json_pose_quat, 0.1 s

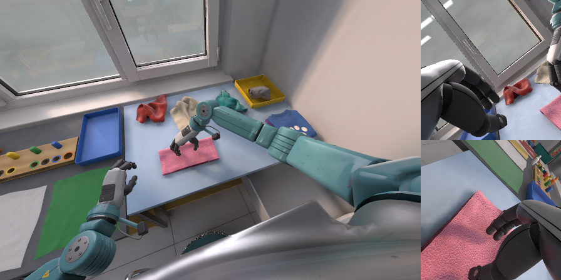R 516 -49 740, 0 0 -100, 4 100 0, 58, tips 15 11 124, 21 83 126, 4 83 125. L 426 141 848, 61 -18 -77, -77 10 -63, 20, tips 15 -29 124, 21 -64 125, 4 -64 125. Base. Head -20 54. Camera 154 -25 1306, 55 -20 -81, -34 -94 0
{"right": {"position": [0.516, -0.049, 0.740], "rotation": [0.002, 0.022, 1.000, 0.001], "gripper": 0.058, "thumb": [0.015, 0.011, 0.124], "index": [0.021, 0.083, 0.126], "middle": [0.004, 0.083, 0.125]}, "left": {"position": [0.426, 0.141, 0.848], "rotation": [0.185, -0.609, 0.716, -0.285], "gripper": 0.020, "thumb": [0.015, -0.029, 0.124], "index": [0.021, -0.064, 0.125], "middle": [0.004, -0.064, 0.125]}, "base": [0.000, 0.000, 0.000], "head": [-0.351, 0.951]}

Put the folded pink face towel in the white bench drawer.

{"right": {"position": [0.516, -0.050, 0.739], "gripper": 0.057, "thumb": [0.015, 0.010, 0.124]}, "left": {"position": [0.426, 0.140, 0.848], "gripper": 0.021, "thumb": [0.015, -0.029, 0.125], "middle": [0.004, -0.065, 0.125]}}
